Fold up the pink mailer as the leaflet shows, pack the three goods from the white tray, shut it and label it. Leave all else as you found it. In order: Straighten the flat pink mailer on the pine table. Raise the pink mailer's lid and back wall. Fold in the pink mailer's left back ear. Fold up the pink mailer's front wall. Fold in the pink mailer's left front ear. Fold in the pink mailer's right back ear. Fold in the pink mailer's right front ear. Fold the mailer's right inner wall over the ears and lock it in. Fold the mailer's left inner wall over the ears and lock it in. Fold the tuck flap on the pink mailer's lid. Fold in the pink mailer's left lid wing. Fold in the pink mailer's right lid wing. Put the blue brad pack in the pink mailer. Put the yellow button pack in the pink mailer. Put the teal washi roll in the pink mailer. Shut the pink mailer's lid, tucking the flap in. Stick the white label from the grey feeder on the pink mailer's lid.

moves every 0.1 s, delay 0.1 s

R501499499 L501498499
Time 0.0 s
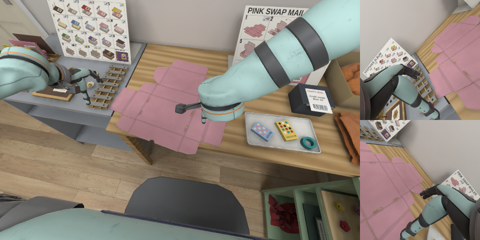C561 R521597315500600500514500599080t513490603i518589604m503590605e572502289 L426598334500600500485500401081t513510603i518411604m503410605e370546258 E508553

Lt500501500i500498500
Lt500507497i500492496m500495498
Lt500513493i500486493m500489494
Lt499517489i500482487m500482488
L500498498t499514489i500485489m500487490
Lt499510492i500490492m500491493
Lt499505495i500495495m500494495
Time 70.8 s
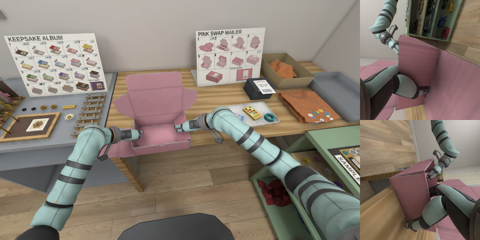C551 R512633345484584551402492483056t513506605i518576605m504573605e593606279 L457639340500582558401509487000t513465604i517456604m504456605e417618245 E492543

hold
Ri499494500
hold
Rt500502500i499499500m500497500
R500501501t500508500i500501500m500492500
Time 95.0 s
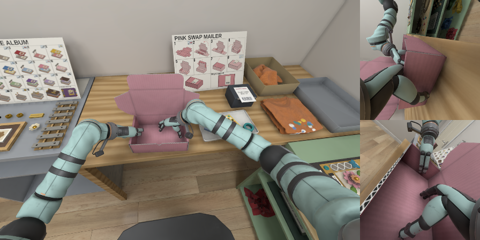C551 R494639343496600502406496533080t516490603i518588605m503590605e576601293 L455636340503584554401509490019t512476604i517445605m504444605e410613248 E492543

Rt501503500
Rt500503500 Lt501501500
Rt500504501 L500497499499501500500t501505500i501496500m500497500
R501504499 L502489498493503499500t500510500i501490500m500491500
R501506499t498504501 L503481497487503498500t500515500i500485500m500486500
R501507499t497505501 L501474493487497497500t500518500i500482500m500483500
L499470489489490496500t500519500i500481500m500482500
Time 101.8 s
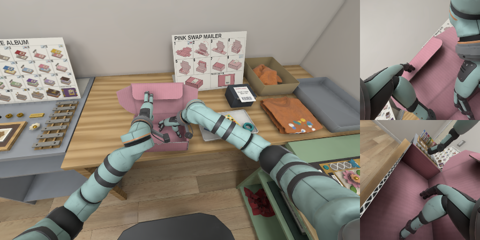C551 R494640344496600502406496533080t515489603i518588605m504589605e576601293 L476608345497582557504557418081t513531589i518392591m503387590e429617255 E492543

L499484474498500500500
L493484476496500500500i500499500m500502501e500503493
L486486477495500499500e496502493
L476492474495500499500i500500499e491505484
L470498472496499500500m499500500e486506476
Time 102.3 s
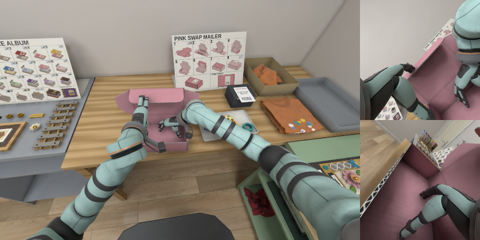C551 R494640344496600502406496533080t515489603i518588605m504589605e576601293 L473600332498584553504554416081t513531589i518390590m504390591e430620250 E492543

L479499481497499500500i500499499
hold
hold
Lm500499500
hold
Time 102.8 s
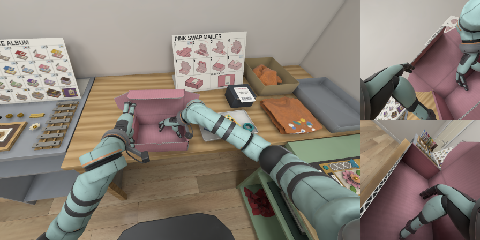C551 R494640344496600502406496533080t515489603i518588605m503589605e576601293 L465600324498587550505550413081t513531589i518390589m503390591e426622243 E492543

L500499500
hold
L498499500500501499500t499498503i500503503m500503503
L486496502498503495500t499492507i500509507m500509507
L474492504495506491500t500488509i500513509m500513509
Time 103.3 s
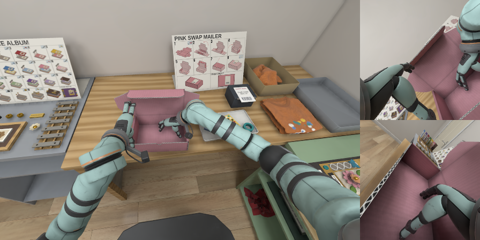C551 R494640344496600502406496533080t515489603i518588605m504589605e576601293 L465600324498587550505550413081t513531589i518390590m503389591e426622243 E492543

L470491505494508488500i500513509m500513509
L470493505494508488500t500493505i500512508m500512508
L472494506494508488500i500511507m500512506
L475495507494508488500t500497501i500512505m500513503
L478497508494508488500t500496502i500513503m500513501
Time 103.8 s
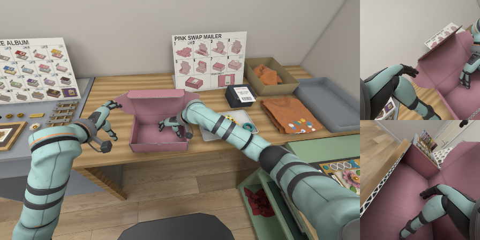C551 R494640344496600502406496533080t515489603i518588605m503589605e576601293 L449597327525589537501538408081t513518599i518408603m503409604e410616242 E492543

L480498509494507488500t500493503i500510501m500511500
L482498513493503487500t500492504i500510500m500512500
L484500519493500486500t500492503i500511500m500513500
L485502527493499486500t500490502i500511500m500506500
L485503533493498486500t500491501i500506500m500505500
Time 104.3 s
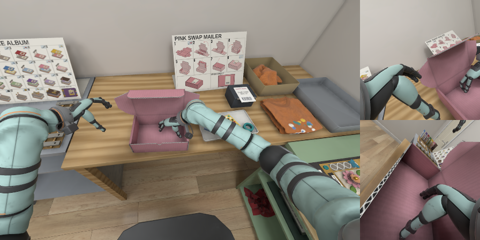C551 R494640344496600502406495533080t515489603i518588605m503589605e576601293 L439596334550584523502526403069t513509604i518426605m504428605e403610246 E492543

L486505535493497487500t500491500i500504500m500503500
L487507534493497487500t500488500
L491509528493498487500t500495501i500503500m500501500e509495521
L495509521494500487500t501481500i500512499m500507499
L500508513495501486500t500496500i500499500m500500501
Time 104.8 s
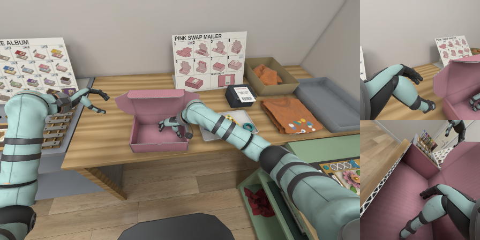C551 R494640344496600502406495533080t515489603i518588605m503588605e576601293 L433599350568572515510512401051t513495604i518432605m504432605e405607256 E492543

L503506507496503486500i500497500
L505506507496504486500t499502500m500497501
L506506511496504486500
L505507523498502486500
L503508534500500485500
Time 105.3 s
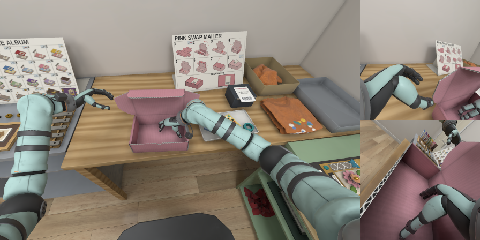C551 R494640344496600502406496533080t515489603i518588605m503589605e576601293 L435603356587549504505501400046t513490605i518432605m504432606e410604264 E492543

L505508534500500485500
L509508527501500486500
L516506515501499485500
L521504505501499486500
L515502500500499492500
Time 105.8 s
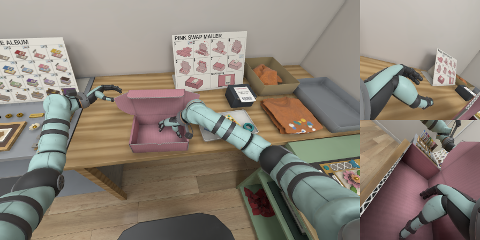C551 R494640343496600502406495533080t515489603i518588605m504588605e576601293 L440606370598522504504500400045t512489605i518432605m504432606e420600274 E492543

hold
hold
hold
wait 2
L502498500
hold
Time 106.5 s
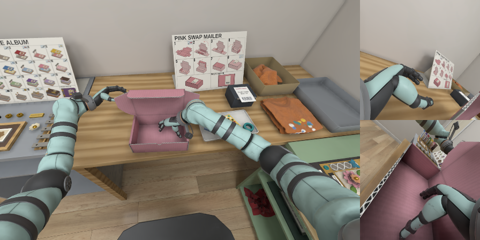C551 R494640344496600502406496533080t515489603i518588605m503589605e576601293 L442607370598518505505500400045t512489605i518432605m504432606e420601274 E492543

hold
hold
L502499488502500500500
L503498475504500500500
L504498470507500500500
L505499471509500500500
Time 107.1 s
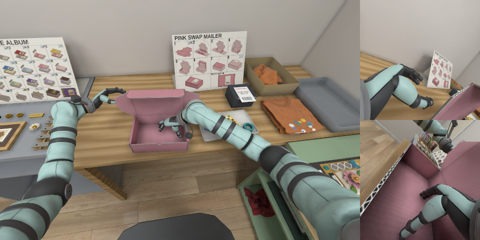C551 R494640343496600502406495533080t515489603i518588605m504589605e576601293 L443606364598518506505503400045t512489605i518432605m504432606e420606268 E492543

L512500475504501500500e510518478
L519500480496501499500
L525499488492501499500t501503499
L529498495491500499500
L528494505491500500500t503505500
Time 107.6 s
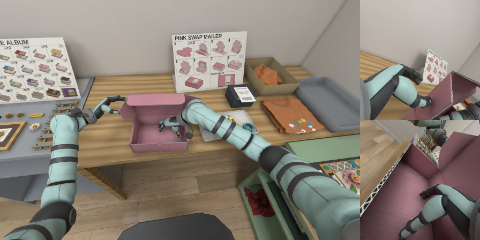C551 R494640344496600502406495533080t515489603i518588605m504588605e577601293 L452606352598517505505502400042t511486604i518432605m504432606e425615257 E492543

L524490512492500500500t503505500
L515493509t503504500
L506497504t503502500
L502499501499500500500
Lt503500501
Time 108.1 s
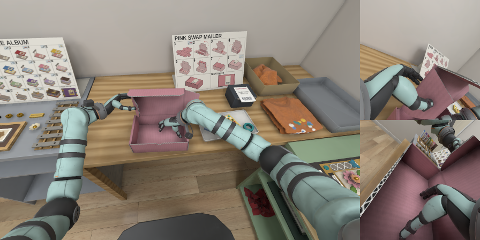C551 R494640344496600502406495533080t515489603i518588605m503588605e576601293 L459604356598518504505494400048t512492604i518432605m504432606e426614260 E492543

hold
Lt501500501i500503500m500503500
L505497502t500499500i500505500m500506499
L507496505499500500500i500505500m500506500
L508496506498500500500t501500500i500505500m500506500
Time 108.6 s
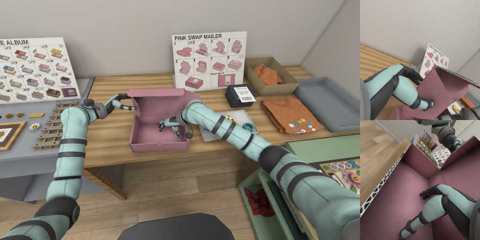C551 R494640344496600502406495533080t515489603i518588605m503588605e576601293 L460604356598517503505493400045t512492604i518435605m504436605e426613261 E492543

L508496506498500500500t501500500i500505500m500505500
L508497506498500500500i500505500m500505500
L507497507i500505500m500505500
L506497506501499500500i500505500m500505500
L506498503503499500500i500505500m500505500
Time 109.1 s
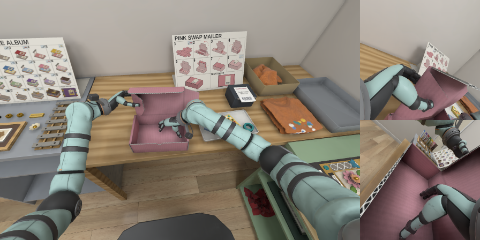C551 R494640344496600502406495533080t515489603i518588605m503588605e576601293 L463602360598517502504490401038t511493604i518442605m504443605e427611264 E492543

L505498500504500500500i500505500m500505500e499501498
L504498497505500500500i500505500m500505500e496502496
L503498495505499501500i500505500m500505500e499504494
L503498494504500500500i500505500m500506500
L503499496502500500500i500505500m500506500
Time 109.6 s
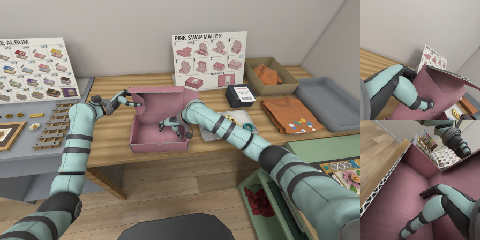C551 R494640344496600502406495533080t515489603i518588605m503588605e576601293 L465601359598518505505498400031t512493604i518449605m504450606e427612262 E492543

Li500505500m500501500
Li500505500
Li500505500
Lt502479498i499510496m500507497
Lt504462491i498519489m500513494
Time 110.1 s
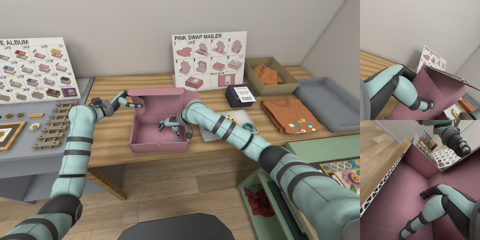C551 R494640344496600502406495533080t515489603i518588605m503588605e576601293 L465601358598517505505500400028t512494604i518454606m504452606e427613261 E492543

Lt506452482i498526482m501516491
Lt504464484
Lt504467483i497526484m502515493
Lt504467483i497526484
L498499499t503474489i498520489m501512495
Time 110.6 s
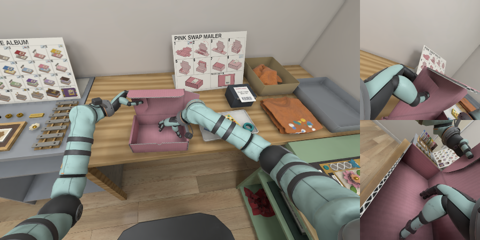C551 R494640344496600502406496533080t515489603i518588605m504589605e576601293 L466601358598517505505500400003t513475603i517461603m503460603e427613261 E492543

L493500495t501490497i499506496m500503497
L486500491501500500500t500499499i500498499m499498498
L475500487503500500500t500500499i500497499m500497498
L467500485505500500500t500501499i501497499m500498498
L465500494t500502500i501498499m500498499
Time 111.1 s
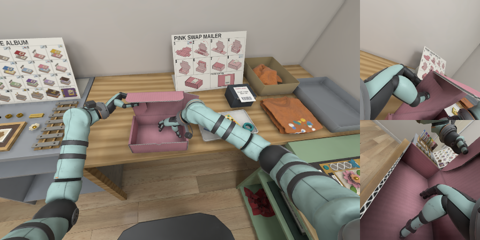C551 R494640344496600501406496533080t515490603i518588605m503590605e576601293 L460602354598517505505502400007t513478603i517459603m503458603e424614258 E492543

L469499504t500505501i501492501m499493500
L482498506t500511501i501481502m499483502
Lt500515501i500477502m500479502
L501499500t500511501i500482501m501482502
Lt500505501i500490501m501489501
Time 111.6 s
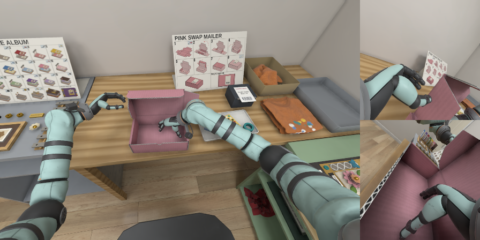C551 R494640344496600502406496533080t514489603i518588605m503589605e576601293 L447602354598517506505505400031t513487604i518443605m502443604e418612258 E492543

L501499500t500499500i500495500
Lt500497500i500498500
L501499499m500499500
R502504499t498500500i500501499 L500498492500502506500
R502503499t498499500i500503499m500502500 L498497484500504512500
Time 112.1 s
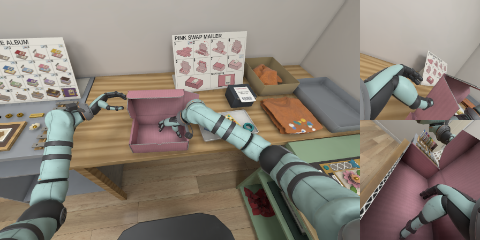C551 R494640344496600502406496533080t514490603i518588605m503589605e576601293 L447602354598517506505505400045t513490604i518432605m503433605e418612258 E492543

R502501499t498498499m500503499 L496497481500505514500
R503499499i500504498 L496497480499505515500
R502497499t498498499 L497497479499505515500e484494493
R502495499t498498499 L498497479499506515500e485494493
R501491497 L497496479500506514500
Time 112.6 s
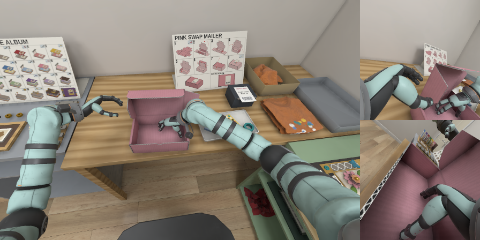C551 R495639343496600501406496533080t514488602i517589604m503592604e577600292 L445602343591542498496504400045t513489604i518432605m503432605e409611252 E492543

R498487495 L497496479500506514500
R496485492 L497497479499505515500
R496487491t501500500 L497498480499505514500
R497491494 L499498487499504509500
L500498495
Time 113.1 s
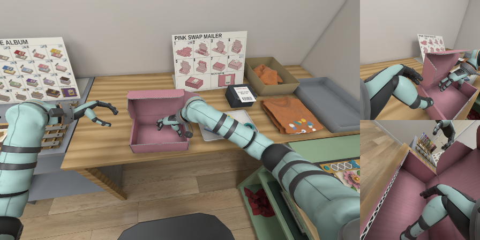C551 R493634340496600502406495533080t512487602i517588605m503592604e578599293 L443602332575565489485500401045t513489604i518432605m503432605e399606248 E492543

hold
R501499499
R501497498500501500500t500502501i500498501m500498501 L501499498t500502500i500498500m500498500
R499483494501506502500t500507503i500492501m500493502 L505500491502504505500t500508500i500492500m500492500
R497468490501512503500t500511502i500488500m500488501 L509503483504508512500t500513500i500487500m500487500
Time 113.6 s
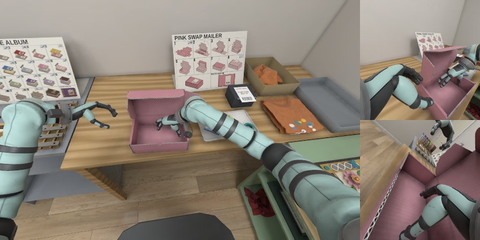C551 R493633340496600502406495534080t513487602i517587605m503592604e578599293 L443602331573567488484499401045t513490604i518432605m503432605e398605247 E492543

R500465488500515504500t500511502i500490500m500489501 L512504481505509514500t500517500i500483500m500483500
R505470487498515504500t500509501i500491500m500488500 L513505483504509514500t500515499m500485500e499499500
R517476487494514504500t499511500i500495500m500488500 L514506486504510515500i500491499e501498505
R528481487491513504500t499511500m500489500 L515506491504510515500
R533485490489512504500t500510500i500497500m500495500 L515506496505509514500
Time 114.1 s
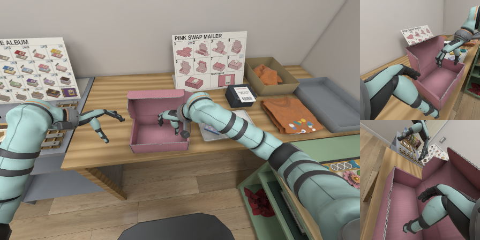C551 R497616333488599499420491559057t513503605i517572606m503573605e587597292 L449606322549585483466501406081t513510603i518412605m503412605e396604248 E492543

R534488494489512505500t500503500i501497500m500497500e527497488 L516507498507509514500
R532491497491512507500t500499500i501500500e525501485 L517508500508509513500
R528492500492511509500t500507499i500495499m500496499 L518509502508509513500
R526492502493511509500t500501500i500499500m500499500 L520510503509508513500
R525493504493512509500t500505500i500496500m500498500 L522509503509508512500
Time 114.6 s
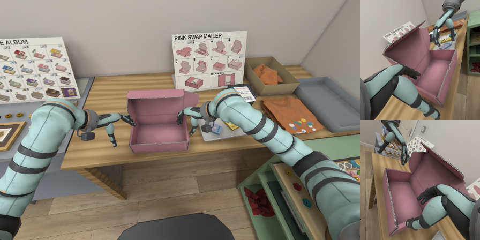C551 R511611331475596487434493575047t513509605i518569605m503568605e598597285 L456611322526596488452502413081t513510603i518412605m503411605e399604252 E492543

R524494505493512510500t500499500i500501500m500501500 L525509503508508512500e520507512
R523494506493512510500t500499500 L529508505508508511500
R523494508493512509500 L536507511506506508500
R522495509494512509500 L540507518504504504500
R522496511494512509500 L530516525502503502500
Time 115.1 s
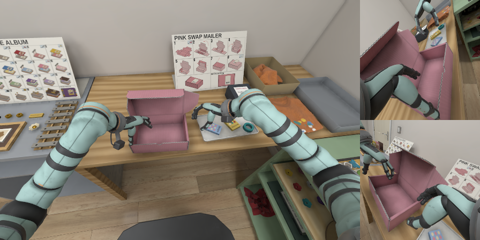C551 R524607334455588483454494589044t513511605i518568605m503568605e607596277 L470617326504600501439503421081t513510603i518412605m503411605e410607260 E492543

R522497511493512510500e506504487 L515527528
R522498512493512510500e504505487 L504538523
R520499513494511510500e502504490 L499543516
R511497517495510511500e496507496 L497534508
R502496521497510512500 L498521502501500500500
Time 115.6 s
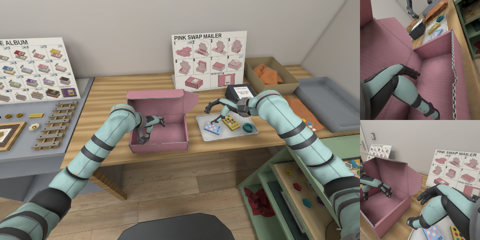C551 R535607341436575484476499597044t513511605i518568605m503568605e611598269 L479633339502600502437503423081t513510603i518412605m503411605e421609264 E492543

R497495524498510512500 L498514500
R496495523498509512500 L498512499
R497496514499506508500 L498509498m500499500
hold
hold
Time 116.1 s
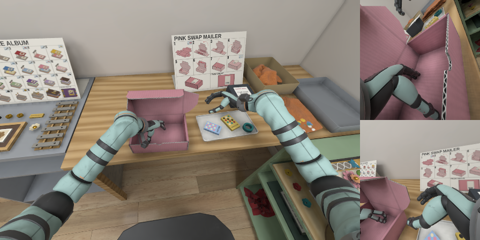C551 R535604353420559492491501600044t513511605i518568605m503568605e605603272 L479640341502600503437504423081t512511603i518412605m503411605e422611263 E492543

Lm501499501
Lt502499501
hold
Lm501498501
R498498501
Lm501498501
hold
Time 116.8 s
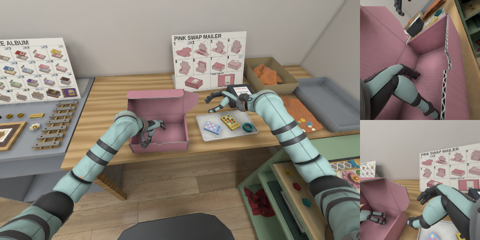C551 R534604354420559493492500600044t513511605i518568605m503568605e605603272 L479640341502600504437504423081t512511603i518412605m503411605e422611263 E492543

hold
R491497509502501507500
R483495520503501513500 Lt502498501
R484499530501501514500 L498509499
R489504536500501514500
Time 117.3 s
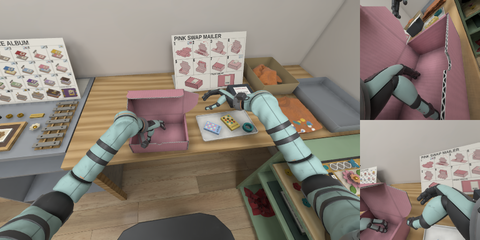C551 R530603360413549495492497600045t513511605i518568605m503568605e597606276 L478640341502600504437504423081t513511603i518412605m503411605e422611263 E492543

R492507533499500515500
R492507525499500515500
R485505512499500515500
R479503501499500514500 Lm501497501
R485502498500501509500 Lt501497501
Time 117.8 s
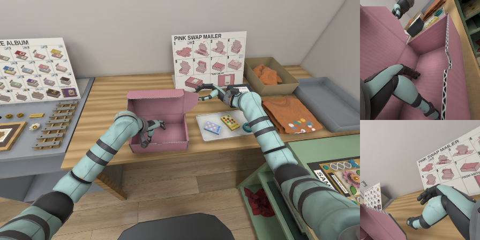C551 R523606372403522493492497600045t513511605i518568605m503568605e583609281 L478640341502600504437504423081t513511603i518412605m504411605e422611263 E492543

R495500499500501503500
Lm500497500
hold
hold
hold
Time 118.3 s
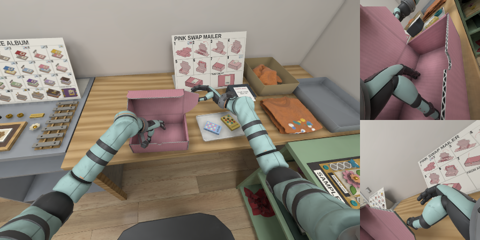C551 R521606372402517494493497600045t513511605i518568605m503568605e581610281 L478640341502600504437504423081t513511603i518412605m504411606e422611263 E492543

R500500501 Lm500497500
hold
hold
hold
R500499485504500500500 Lm500497500
R500500471507500501500 Lt501497501
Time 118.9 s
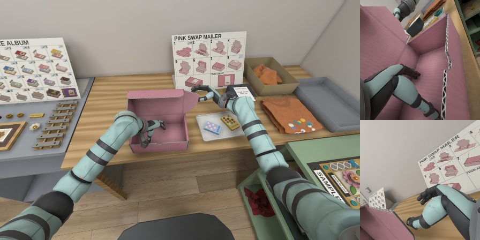C551 R521606371402517494493496600045t513511605i518568605m503568605e581610281 L479640341502600504437504423081t513511603i518412605m504411605e422611263 E492543

R496500467506500501500e500518470
R490500469
R480500476497499500500t501498500 Lm500496500
R471499485492499499500t502496500
R468494498490500499500t502495500 Lt501496501
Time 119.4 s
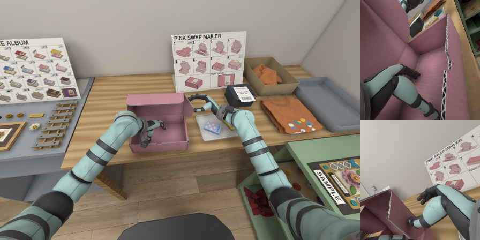C551 R515607356402517495494493600041t511514604i518568605m503568605e582618268 L478640341502600503437504423081t513511603i518412605m503410605e421611263 E492543

R471490508490500500500t503495500
R482493508494500500500t502496500 Lm500499500
R493497503t503497500
Lm500501500
Lt502495502m500501501
